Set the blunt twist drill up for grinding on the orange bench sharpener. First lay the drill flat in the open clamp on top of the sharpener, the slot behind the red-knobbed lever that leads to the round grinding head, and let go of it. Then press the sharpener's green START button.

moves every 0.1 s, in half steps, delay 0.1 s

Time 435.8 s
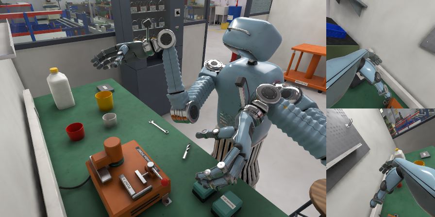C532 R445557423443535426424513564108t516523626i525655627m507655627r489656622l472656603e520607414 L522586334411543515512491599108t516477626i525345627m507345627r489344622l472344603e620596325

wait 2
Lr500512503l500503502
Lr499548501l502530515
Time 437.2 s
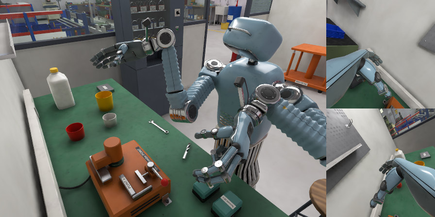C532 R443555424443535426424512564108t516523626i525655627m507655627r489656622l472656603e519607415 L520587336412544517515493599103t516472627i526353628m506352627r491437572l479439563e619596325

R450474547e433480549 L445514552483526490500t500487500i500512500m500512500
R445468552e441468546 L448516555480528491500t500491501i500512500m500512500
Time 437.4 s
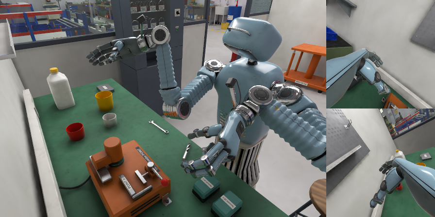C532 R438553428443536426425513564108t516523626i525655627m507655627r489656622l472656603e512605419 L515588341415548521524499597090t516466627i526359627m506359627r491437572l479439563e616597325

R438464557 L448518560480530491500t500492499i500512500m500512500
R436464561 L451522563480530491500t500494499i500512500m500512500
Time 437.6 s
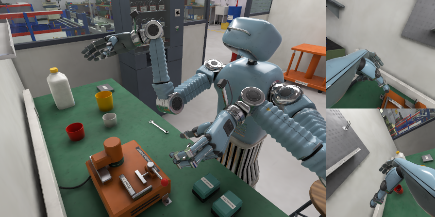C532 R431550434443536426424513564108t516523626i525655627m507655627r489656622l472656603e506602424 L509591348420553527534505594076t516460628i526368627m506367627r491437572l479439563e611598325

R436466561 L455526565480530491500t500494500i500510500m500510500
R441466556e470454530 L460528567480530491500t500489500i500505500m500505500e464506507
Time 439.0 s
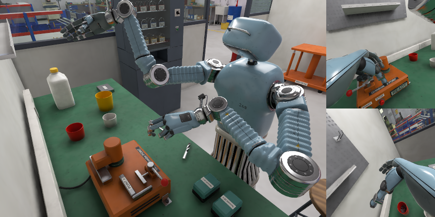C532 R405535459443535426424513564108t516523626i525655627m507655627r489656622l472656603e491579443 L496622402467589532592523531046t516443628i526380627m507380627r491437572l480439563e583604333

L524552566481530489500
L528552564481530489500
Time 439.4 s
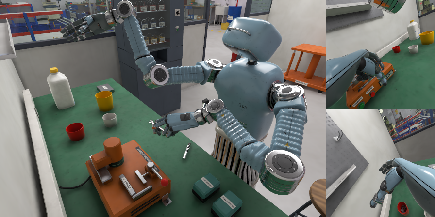C532 R405535459443535426424513564108t516523626i525655627m507655627r489656622l472656603e491580443 L502634416481595524598518506046t516443628i526380627m507380627r491437572l480439563e577606336

L540552556481528489500e473502516
L543554551481528489500e475504517
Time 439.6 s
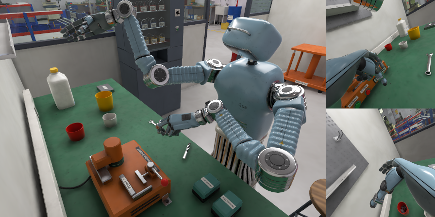C532 R405535459443535426424513564108t516523626i525655627m507655627r489656622l472656603e491580443 L507640422487598518599514494046t516443628i526380627m507380627r491437572l480439563e574606338

L546554548480530491500e476502518
L546548543482528492500
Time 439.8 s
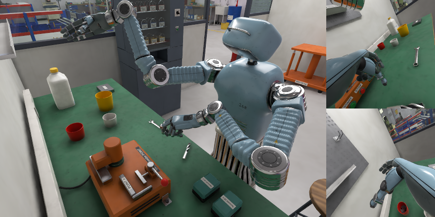C532 R405536459443535426424513564108t516523626i525655627m507655627r489656622l472656603e491580443 L512647427492599512598510482046t516443628i526380627m507380627r491437572l480439563e571606340

L543544535485524491500
L535538529488518492500
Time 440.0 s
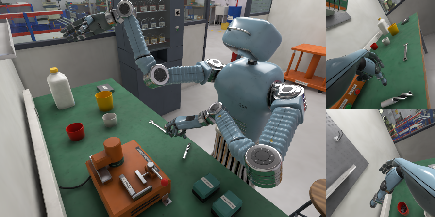C532 R405535459443535426424512564108t516523626i525655627m507655627r489656622l472656603e491580443 L517652432496600505596505472046t516443628i526380627m507380627r491437572l480439563e569607342

L528532526492512494500
L522528519
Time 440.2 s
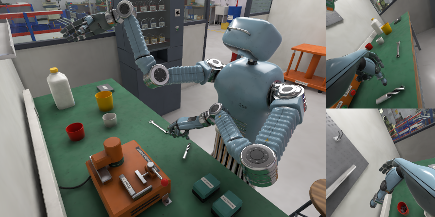C532 R405535459443535426424513564108t516523626i525655627m507655627r489656622l472656603e491580443 L521656435499600501594501466046t516443628i526380627m507380627r491437572l480439563e567608344

L514522513
L507514508500500500500
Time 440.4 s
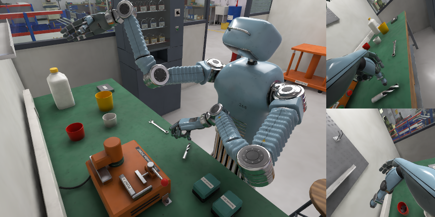C532 R405536459443535426424513564108t516523626i525655627m507655627r489656622l472656603e491580443 L523659437500600500593500464046t516443628i526380627m507380627r491437572l480439563e566611346

hold
hold
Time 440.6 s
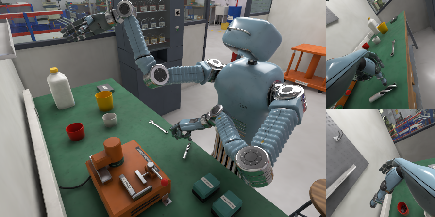C532 R405535459443535426424513564108t516523626i525655627m507655627r489656622l472656603e491580443 L523660437500600500593500464046t516443628i526380627m507380627r491437572l480439563e565612347

hold
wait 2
L509512495i500501500m500501500
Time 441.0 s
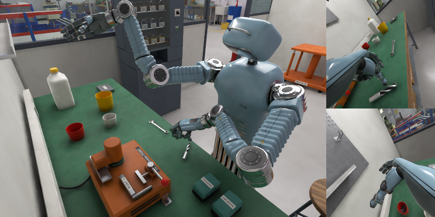C532 R405535459443535426424513564108t516523626i525655627m507655627r489656622l472656603e491580443 L523660437500600500593500464046t516443628i526380627m507380627r491437572l480439563e565613347

L519526491t500496500i500503500m500502500r500500498l500500499e518514491
L522532490t500499500i500501500m500501500r499500500l501500500
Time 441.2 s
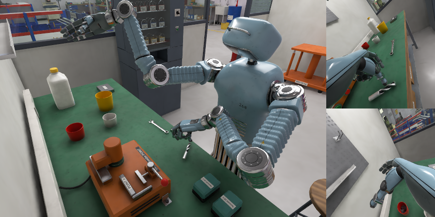C532 R405536459443535426424513564108t516523626i525655627m507655627r489656622l472656603e491580443 L524662437500600500593500464046t516443628i526380627m507380627r491437572l480439563e566613347

L521532492500502500500t500494500i499504500m500504500r500500497l501500498
L517530492t500497499i500505500m500505500r500500501l501500501
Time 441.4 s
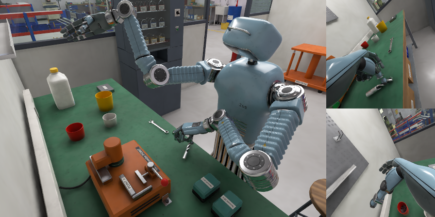C532 R405535459443535426424513564108t516523626i525655627m507655627r489656622l472656603e491580443 L527666436500600500593500464043t516441628i526381627m507381627r490437571l479439562e569615346

L514526493t500497499m500505500
L511520494t500497499i500505500m500505500
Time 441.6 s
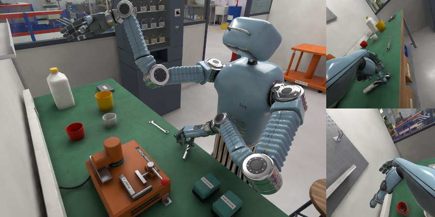C532 R405535459443535426424513564108t516523626i525655627m507655627r489656622l472656603e491580443 L528669435500600500593500463036t516438627i525385627m507385627r491437571l479439562e571618345

L508516497t500495499i500504500m500504500
Lt500498500i500501500m500501500
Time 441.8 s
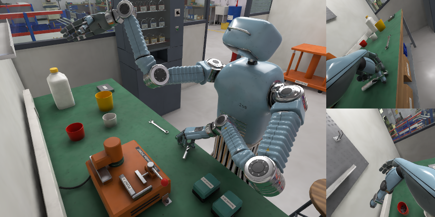C532 R405535459443535426424513564108t516523626i525655627m507655627r489656622l472656603e491580443 L530671434500600500593500463032t516436627i525388627m507388627r491437572l479439563e573620344

L503504499t500493499i500505500m500504499r500500497l501500497
Lt500490498i499507499m500507498r500501496
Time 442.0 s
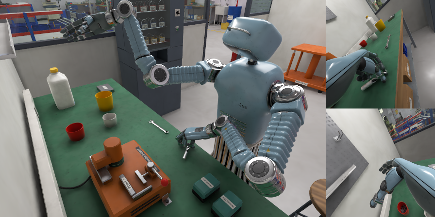C532 R405535459443535426424513564108t516523626i525655627m507655627r489656622l472656603e491580443 L530671434499600500593501463029t516434626i526388627m507389627r491437572l479439563e574620344

Lt501485498i499511499m500510498l501500496
Lt501485497i499511498m500510498r500500496l501500496
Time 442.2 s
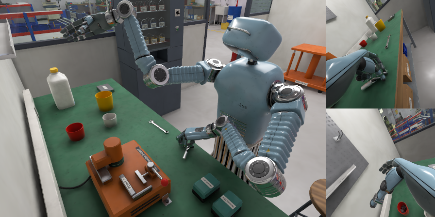C532 R405535459443535426424513564108t516523626i525655627m507655627r489656622l472656603e491580443 L530672434500600500593500463017t516427625i525393626m507394626r491438569l480439560e574620344

Lt501488498i499509499m500508499r499500496
Lt501489497i499509499r499500496l501500497
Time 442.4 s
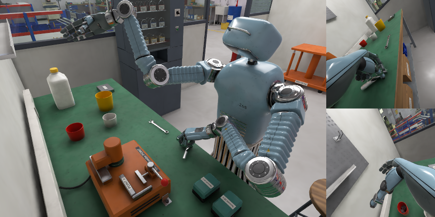C532 R405535459443535426424513564108t516523626i525655627m507655627r489656622l472656603e491580443 L530672434500600500593500463010t517422625i525396626m507396626r491438567l480439558e574620344

Lt501489495m499508498r499500496l500500497
Lt501487493i499512498m499512498r500500496l500500497
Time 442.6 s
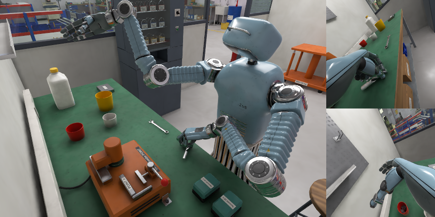C532 R405535459443535426424512564108t516523626i525655627m507655627r489656622l472656603e491580443 L530671434500600500593500463009t517423626i525397626m507397626r491438565l479439556e574620344

Lt501484493r500500496l500500497
Lr500499497l500499497
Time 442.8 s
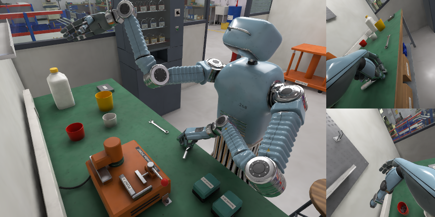C532 R405535459443535426424512564108t516523626i525655627m507655627r489656622l472656603e491580443 L530671434500600500593500463009t516423626i525398627m506398626r491439562l479439554e574620344

L498500499
L493486497
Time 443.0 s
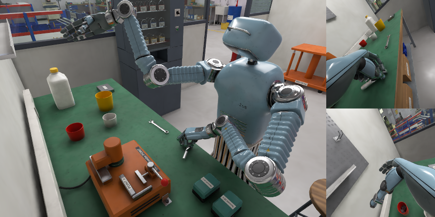C532 R405535459443535426424513564108t516523626i525655627m507655627r489656622l472656603e491580443 L530671434500600500593500463009t516423626i526398627m507398627r491438560l478438552e574620344

L483468494500496500500t502484493r499498498l501499498
L466456484500488500500e477462498
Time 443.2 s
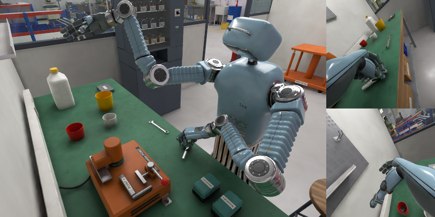C532 R405536459443535426424513564108t516523626i525655627m507655627r489656622l472656603e491580443 L529670434500600500593500464009t516424626i526398627m507398627r491438560l478438552e573619344

R502498501 L450450470499480502500e478456496
L441442455499474502500e484454492
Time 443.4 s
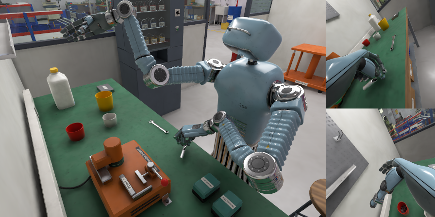C532 R405535459443535426424513564108t516523626i525655627m507655627r489656622l472656603e491580443 L524665431500600500595500469009t516424626i526398627m507398627r490437558l478437551e571615344

L443436443500472500500e492450488
L453430434500470500500e501446483
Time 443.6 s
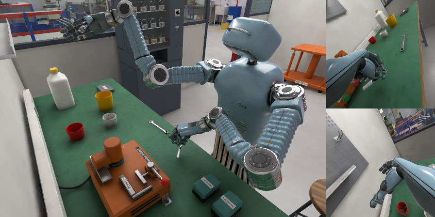C532 R405535459443535426424513564108t516523626i525655627m507655627r489656622l472656603e491580443 L518658426500600500598500479009t516424626i526398627m507398627r490436558l478437551e569610343

L464426430499468502500e506444483
L467426429499468502500e508442484
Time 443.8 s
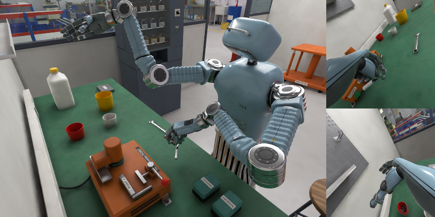C532 R405535459443535426424513564108t516523626i525655627m507655627r489656622l472656603e491580443 L513650418500600501600500491009t516424626i526398627m507398627r490436558l478437551e570605341

L465428429497470501500
L456434429498470499500
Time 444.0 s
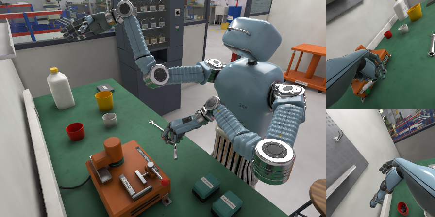C532 R405535459443535426424512564108t516523626i525655627m507655627r489656622l472656603e491580443 L509642410500600501600500503009t516424626i526398627m507398627r490436558l478437551e571598339

L448440432500468500500
L436450433499468502500
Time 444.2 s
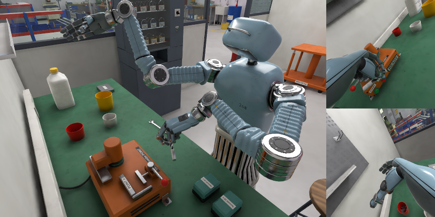C532 R405535459443535426424512564108t516523626i525655627m507655627r489656622l472656603e491580443 L504635403501600501599499515009t516424626i526398627m507398627r490436558l478437551e572593338

L426460437497470501500e481470513
L416474443497470501500e467476524
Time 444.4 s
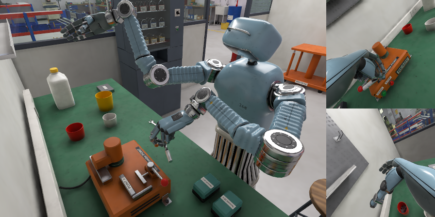C532 R405535459443535426424512564108t516523626i525655627m507655627r489656622l472656603e491580443 L496630395500600501596499527009t516424626i526398627m507398627r490436558l478437551e571589338

L409484449497468501500e459488532
L404494455499470502500e449498543
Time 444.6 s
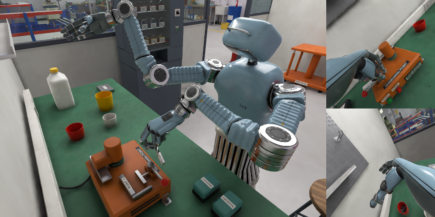C532 R405535459443535426424512564108t516523626i525655627m507655627r489656622l472656603e491580443 L487628389501600501593499538009t516424626i526398627m507398627r490436558l478437551e568586340

L405502458499470502500e450502545
L415522465497476501500e455512545
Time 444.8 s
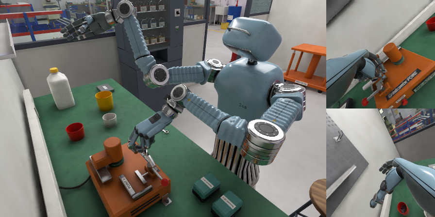C532 R405535459443535426425512564108t516523626i525655627m507655627r489656622l472656603e491580443 L476628384501600501588499548009t516424626i526398627m507398627r490436558l478437551e562586345

L429536473497484503500e464520539
L451548482e477528527
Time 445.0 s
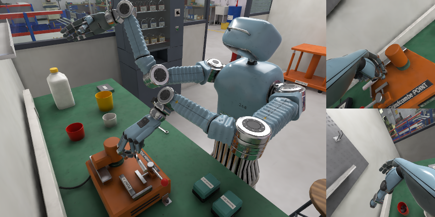C532 R405535459443535426425513564108t516523626i525655627m507655627r489656622l472656603e491580443 L467630380501600501583498555009t516424626i526398627m507398627r490436558l478437551e557587350

L467550489t503484493m499511495r499499499l500501500e488528516
L480542495
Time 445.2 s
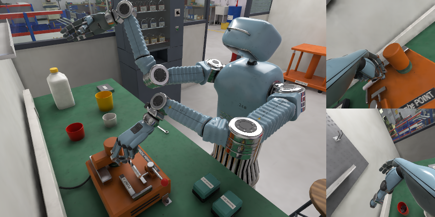C532 R405535459443535426425513564108t516523626i525655627m507655627r489656622l472656603e491580443 L462636378501600500582499557009t516424626i526398627m507398627r490436558l478437551e554590353

L489530499
L497518503499500502500
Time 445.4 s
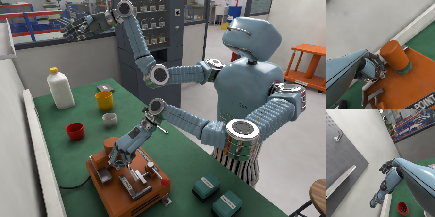C532 R405535459443535426424512564108t516523626i525655627m507655627r489656622l472656603e491580443 L460640378500600500582499557009t517424626i526398627m506399627r490436557l478438551e554592354

L500506500
hold
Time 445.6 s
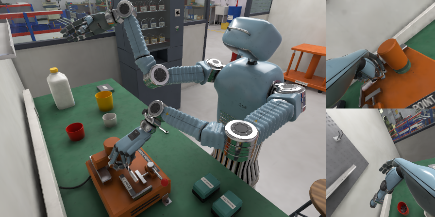C532 R405535459443535426424513564108t516523626i525655627m507655627r489656622l472656603e491580443 L460641378500600500582500557009t517424626i526398627m506399627r490436557l478438551e553593355

hold
hold
hold
